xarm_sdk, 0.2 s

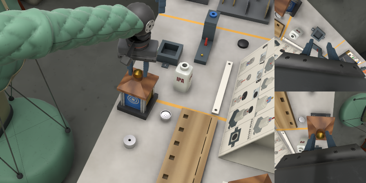R 643 -47 963, 0 0 -100, -99 -15 0, 34. L 643 185 1042, 1 0 -100, -44 90 0, 46. Camera 886 -810 1873, -19 59 -78, 95 31 0
right.set_servo_cartesian([642.8, -46.8, 962.8, -179.8, 0.1, -81.3])
right.set_gripper_position(264)
left.set_servo_cartesian([642.6, 185.1, 1042.4, -179.7, 0.3, -154.2])
left.set_gripper_position(355)

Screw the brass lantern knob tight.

right.set_servo_cartesian([642.0, -46.7, 962.0, -179.9, -0.4, -71.1])
right.set_gripper_position(297)
left.set_servo_cartesian([642.8, 185.1, 1042.2, -179.8, 0.3, -154.2])
